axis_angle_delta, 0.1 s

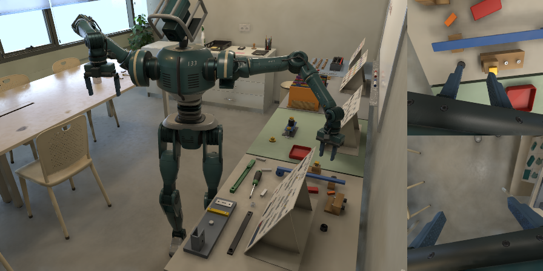R 389 -253 485, 0 0 -100, 0 100 0, 110. L 202 691 139, -1 -2 -100, -59 -81 2, 43. Base. Camera 1547 382 925, -87 -17 -46, -18 98 -3

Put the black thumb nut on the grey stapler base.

right position: 0.0 0.0 0.0
left position: -0.1 3.3 -2.5; rotation: 0.04 0.02 1.00 17.4
base: 0.0 0.0 0.0
